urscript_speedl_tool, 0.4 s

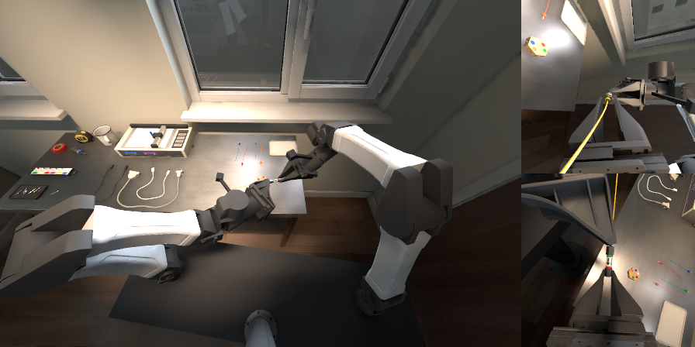R 73 507 339, -58 81 -10, -33 -11 94, 12. L 16 497 315, 72 29 63, 28 -95 11, 20. Camera 716, 0 81 58, 100 0 0

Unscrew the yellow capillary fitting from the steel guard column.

speedl(in_tool([0.000, 0.004, -0.001, 0.26, 0.01, 0.09]), a=5) # right
rq_move(247) # right
speedl(in_tool([0.003, -0.001, -0.002, -0.26, 0.02, 0.77]), a=5) # left
rq_move(255) # left
